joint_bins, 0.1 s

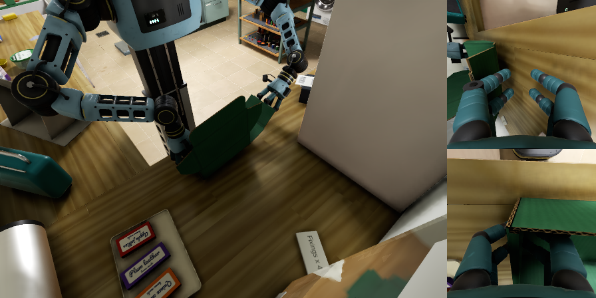R joints 54 51 -87 110 -126 68 153, 418 -172 27, 14 7 -99, -3 100 6, 3, tips 19 -11 128, 19 8 127, -19 6 127, -19 -12 129. L joints 34 60 -63 91 -61 53 90, 424 175 59, 0 -77 -64, 1 64 -77, 30, tips 19 22 131, 19 -24 131, -19 -21 131, -19 21 131. Torso joints 885. Base. Camera 902 -349 656, -54 36 -76, 62 78 -6

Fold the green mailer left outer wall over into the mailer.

128 126 128 127 127 130 129 0 128 128 128 128 128 128 128 128 128 128 128 128 134 129 125 135 119 128 142 92 128 129 128 128 127 128 128 127 128 128 129 128 128 128 128 128
